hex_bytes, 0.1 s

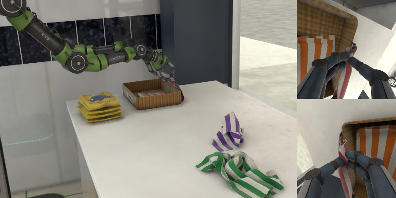R 85 514 1952, 43 88 21, -84 47 -26, 0, tips 0 -11 144, 12 5 144, -12 4 146. L 35 515 2100, 46 88 12, 77 -46 43, 0, tips 0 12 145, 12 -4 146, -12 -6 146. Base. Camera 644, -2 30 95, 100 5 0

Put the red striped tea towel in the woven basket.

8048638037D4804802FFF80080080080080080080080080080E79F80482E800802FED800800800800800800800800800800800800
